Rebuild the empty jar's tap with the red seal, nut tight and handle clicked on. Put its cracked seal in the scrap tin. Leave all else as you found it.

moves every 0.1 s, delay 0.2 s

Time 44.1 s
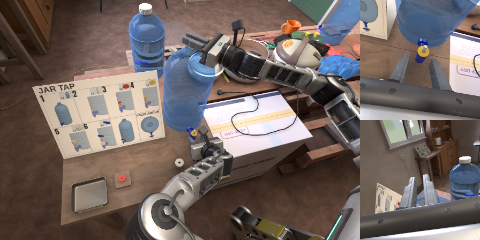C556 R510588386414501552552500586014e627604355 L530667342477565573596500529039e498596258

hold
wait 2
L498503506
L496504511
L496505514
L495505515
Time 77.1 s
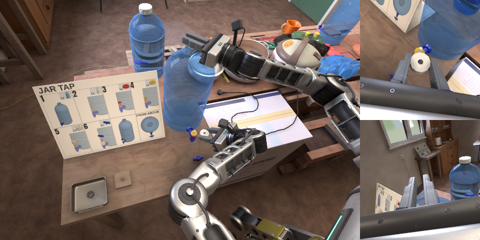C556 R510588386415501552552500585014e627604355 L535662343440564547562500579034e513617271

L482503516
L487504512
L493505506
L497509503
L498513502
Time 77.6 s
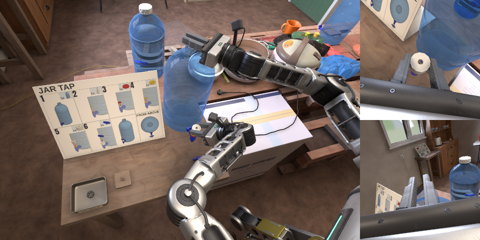C556 R510588386415501552552500585014e627604355 L527662349440564547562500579034e512617270

L499516502
L500516501
L500515501
L499513502
L499508502
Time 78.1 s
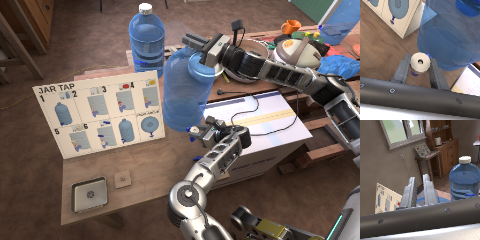C556 R510588386415501552552500585014e627604355 L527669349440564547562500579034e513620270

hold
R498520503
hold
L500503502499501499500
L500503502499506499500
L500503502500512499500
L501503502500520499500
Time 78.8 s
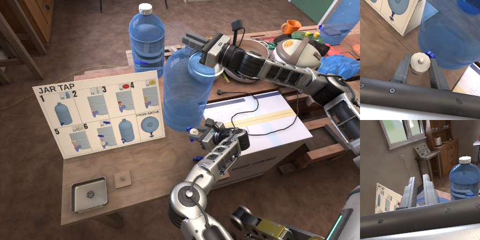C556 R510588386415501552552500585013e627604355 L527671349440564548563500578034e512621269

L501503502499527499500
L501503502499530499500
L501503502499529499500e473489477
L501503501499523499500
L501503501499515500510
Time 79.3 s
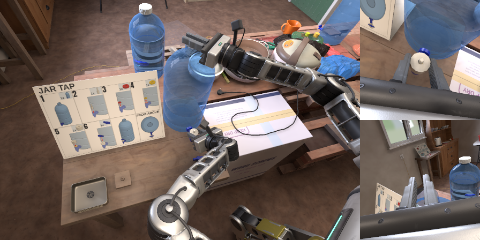C556 R510588386415501552552500585013e627604355 L527671350467564569590500543034e498617258

L500503501499507500504
L500503501
L501505501500498499500
L502508501500495499500
L500506507
